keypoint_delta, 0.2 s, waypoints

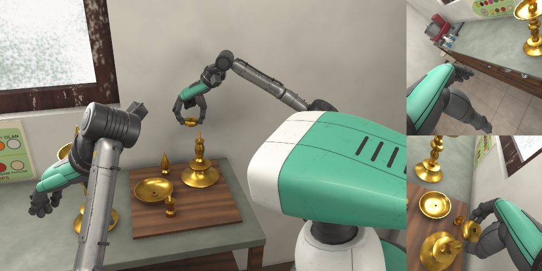R -43 543 1046, 1 100 -1, -99 1 11, 42, tips 16 19 124, 24 75 125, 6 76 125, -10 42 56, -22 42 51. L -220 431 488, 0 100 0, 94 0 -35, 96, tips 15 12 123, 21 -106 124, 4 -106 125, -13 -107 122, -28 -104 102. Base. Camera 1568, 0 50 87, 100 1 0

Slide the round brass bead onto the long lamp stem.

R503506503484501503513501501t502523495i498489498m500489497r500499501l500500500 L500499499501501502501501502 B500500500
